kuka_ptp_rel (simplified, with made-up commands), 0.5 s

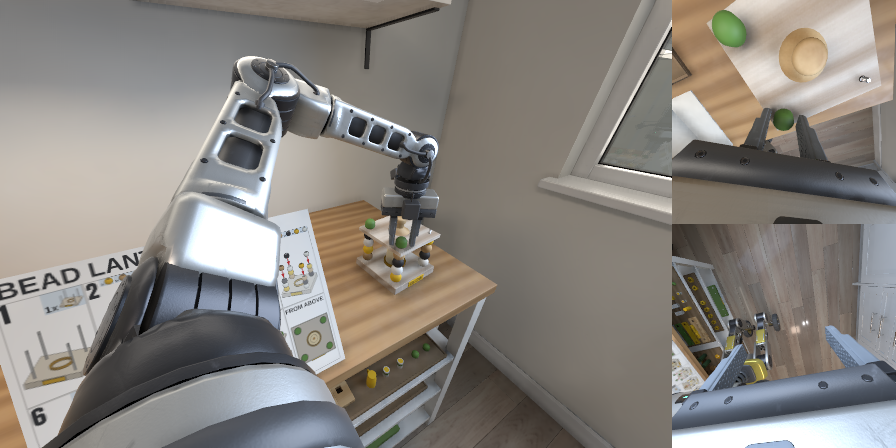R joints 6 138 20 91 -38 109 -163, 305 -351 446, 0 0 -100, 0 -100 0, 110. L joints -38 125 20 89 -61 70 67, 445 429 152, 0 0 -100, 83 -56 0, 36. Torso joints 369. Base. Head 62 30. Camera 83 80 468, 41 77 -50, 88 -47 0

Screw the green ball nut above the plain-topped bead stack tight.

R: PTP_REL {A1 -0.07, A2 0.05, A3 0.03, A4 -0.07, A5 0.02, A6 0.01, A7 -0.01}
L: PTP_REL {A1 2.86, A2 6.83, A3 -9.72, A4 -0.27, A5 9.33, A6 -5.83, A7 54.80}
